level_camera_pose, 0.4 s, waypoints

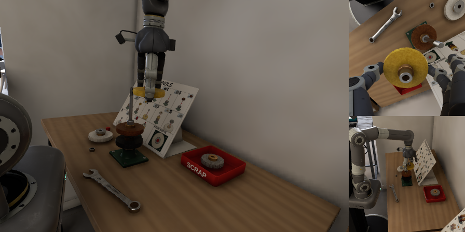R -65 105 613, 0 100 0, -13 0 99, 90, tips 0 -60 176, 30 97 176, 0 53 178, -30 94 176. Camera 374, 3 28 96, 99 -11 0
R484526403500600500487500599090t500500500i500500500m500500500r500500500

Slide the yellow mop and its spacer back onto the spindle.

R468518418500600500498500600075t500514500m500480498
